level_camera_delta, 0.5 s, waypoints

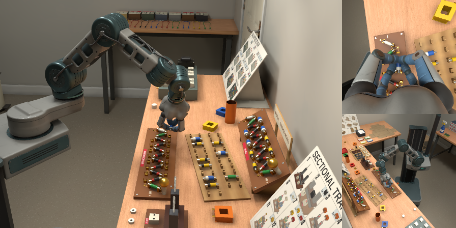R 13 707 1364, -7 89 45, 55 41 -73, 10, tips 0 -10 152, 8 0 151, 0 19 156, -20 0 156. Base. Camera 794, 1 44 90, 100 -1 0

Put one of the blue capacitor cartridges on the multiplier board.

R490540516507485500490t500512493i481500486m500468479r533500478 B500500500
